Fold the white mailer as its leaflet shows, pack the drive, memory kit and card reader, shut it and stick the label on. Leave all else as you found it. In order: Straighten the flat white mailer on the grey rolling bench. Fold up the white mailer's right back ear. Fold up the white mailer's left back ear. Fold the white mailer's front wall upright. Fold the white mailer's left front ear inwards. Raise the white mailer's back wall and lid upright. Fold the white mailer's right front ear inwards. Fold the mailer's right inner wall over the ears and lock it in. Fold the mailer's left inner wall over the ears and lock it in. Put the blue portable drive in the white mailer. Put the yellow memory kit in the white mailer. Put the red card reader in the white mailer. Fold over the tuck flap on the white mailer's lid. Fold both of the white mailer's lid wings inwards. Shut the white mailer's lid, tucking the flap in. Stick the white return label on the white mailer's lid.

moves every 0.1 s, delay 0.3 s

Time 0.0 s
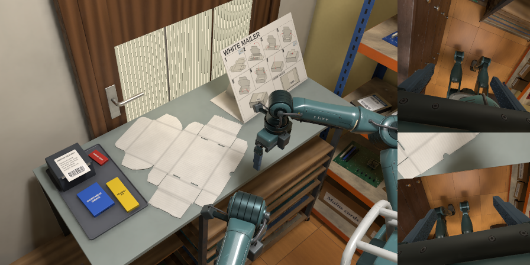C545 R554724447500600500571500570110e626682433 L522709355500600500571500571110e502669284

hold
R500498500 L500498500
R500493500e500493500 L500493500e500493500
R500485500e500485500 L500486500e500485500
R500480500e500480500 L500480500e500480500
R500475500e499478499 L500475500e501478500
R500475500e499478499 L500475500e501479500
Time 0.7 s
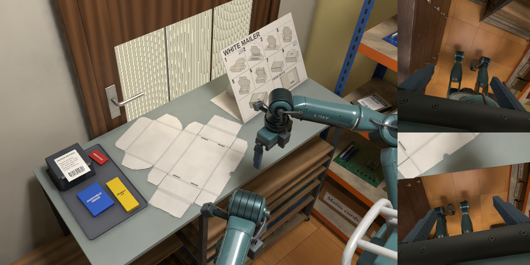C545 R554720447500600500571500570110e626678433 L522706355500600500570500571110e502666284

R500479499e500480500 L500479500e500480500
R500482500e500481500 L500481500e499481500
R500481500e500481500 L500481500e500481500
R500480500e500481500 L500481500e500481500
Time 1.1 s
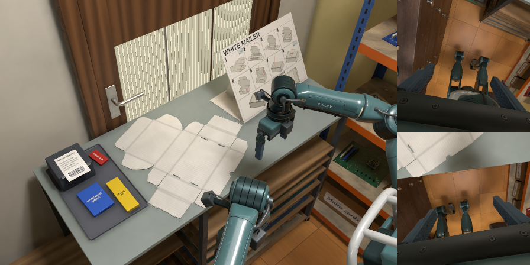C545 R554710447500600500571500570110e626669433 L522695355500600500571500571110e502657284

R500481500e500481500 L500481500e500481500
R500482500e500481500 L500481500e500481500
R500482500e500481500 L500482500e500481500
R500481500e500481500 L500481500e500481500
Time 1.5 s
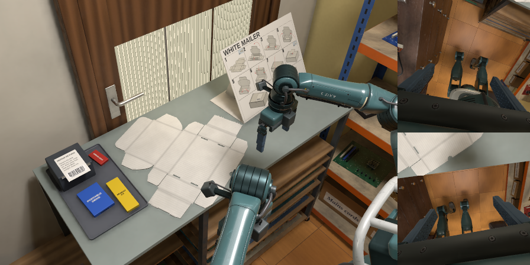C545 R554701447500600500571500570110e626660433 L522687355500600500570500571110e502648284

R500482500e500481500 L500482500e500481500
R500486500e501483501 L500486500e499482499
R500493500e501488502 L500493500e498488499
hold
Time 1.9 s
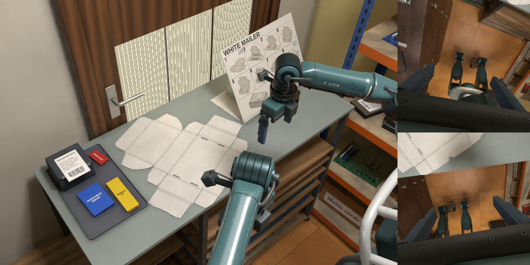C545 R554693447500600500571500570110e626652433 L522678355500600500571500571110e502640284

hold
hold
hold
hold
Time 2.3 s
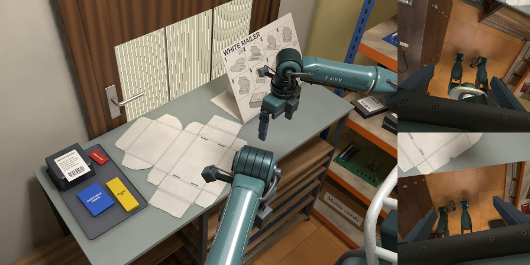C545 R554692447500600500571500570110e626649433 L522677355500600500571500571110e502637284

L501500500
L503501501500499499500
L506502503501497496500
L509504505502495494500
L513505506502493492500
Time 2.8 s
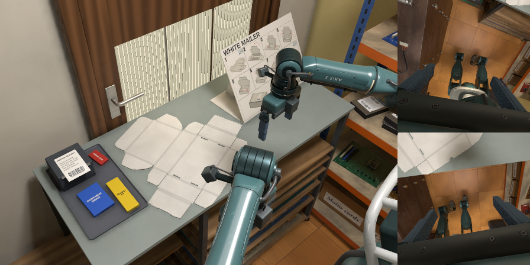C545 R554691447500600500571500570110e626649433 L523677355501600500570500571110e502637284

L517505508502491490500
L521505509502488487500
L524505510501486485500
L528503511500484482500
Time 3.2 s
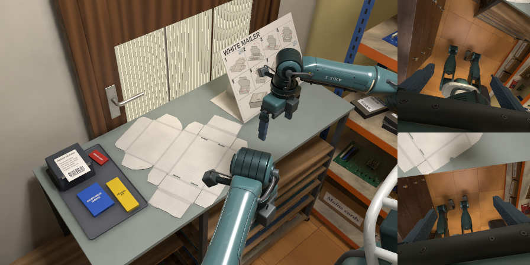C545 R554691447500600500571500570110e626649433 L528679358512599504561489578110e500638285

L531501512499482480500
L533499513497479478500
L533496514494477475500
L533492515492475472500
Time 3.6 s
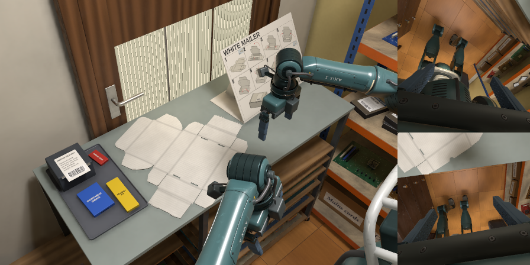C545 R554691447500600500571500570110e626649433 L540681363536593510536476590110e498640286

L533489517489473470500e490512505
L530485518485472468500e490513506
L526481520481471466500e491512505
L522479522476470464500e491512504
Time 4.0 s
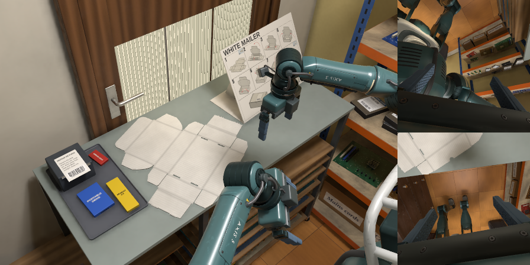C545 R554691447500600500571500570110e626649433 L555678370565573520490483598110e495644288

L516478524473470463500e490514504
L509479526469470460500
L500482528467471459500
L493486530464472458500
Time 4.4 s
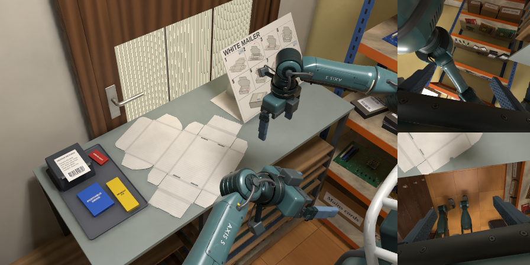C545 R554691447500600500571500570110e626649433 L565669380584541535450533580110e491649290

L486491531461473456500e490517504
L480499531460473455500e490519504
L475508530459473454500e491518503
L471518528458474453500
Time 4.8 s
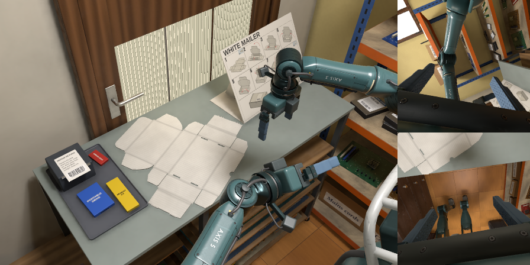C545 R554691447500600500571500570110e626649433 L563663393580512559469592524110e487655292

L468527524458474454500
L467537520459473455500
L467545513460472456500e494515502
L468551505461471459500e496510500
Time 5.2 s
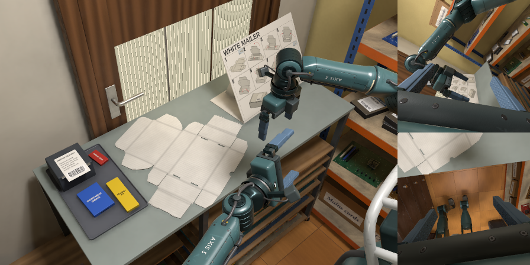C545 R554691447500600500571500570110e626649433 L550670405556507583541584465110e484662293

L470555497462469463500e497509501
L473557489464469466500
L475556481466468471500
L479553474468469476500
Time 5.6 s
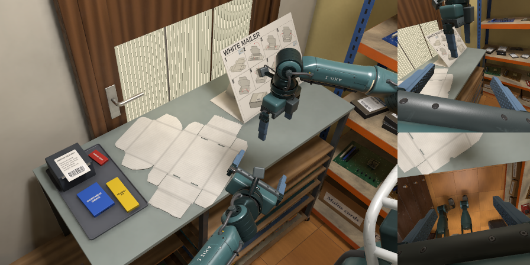C545 R554691447500600500571500570110e626649433 L536693407527534590593514467110e481668294

L482547470471470480500e498508502
L485543466473471483500e498509502
L487539463474472487500e498507502
L489533461476474490500e499506502
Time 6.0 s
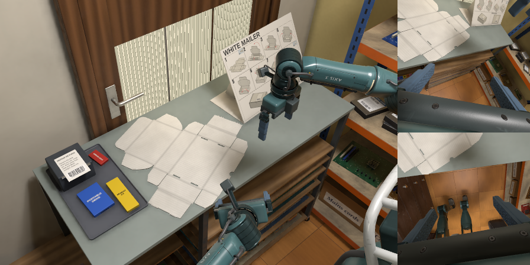C545 R554691447500600500571500570110e626649433 L527716396507567574594471518110e480672294

L492527461478476493500e499505502
L493523463481478495500e499505501
L494518465482480497500e499505502
L495514467484483498500e499504500
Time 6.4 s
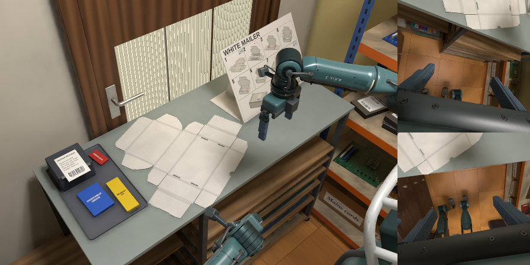C545 R554691447500600500571500570110e626649433 L522731379496589545572471564110e479675294

L497511471486486499500e499503501
L497508474488487500500e499503501
L497505479490490501500e500502502
L497504483492492501500e500502501
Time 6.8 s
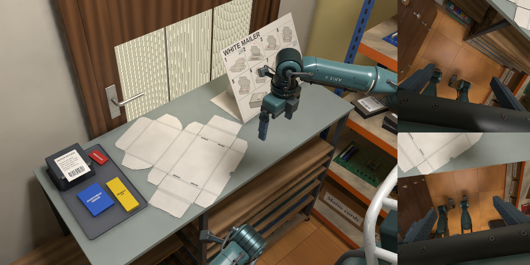C545 R554691447500600500571500570110e626649433 L520737364490597520550487586110e479677294

L499502488494494501500e499502501
L499501492
L500501497499499500500
hold
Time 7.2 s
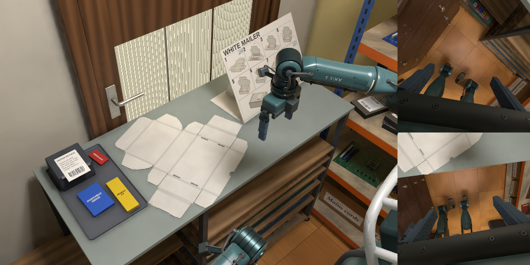C545 R554691447500600500571500570110e626649433 L519739356487599507538499592110e479678294

L500500500
hold
R500500500500500500460 L500500500500500500460
R500508498500498501460 L500500500500500500460
R499520496501495501460 L500500500500500500460
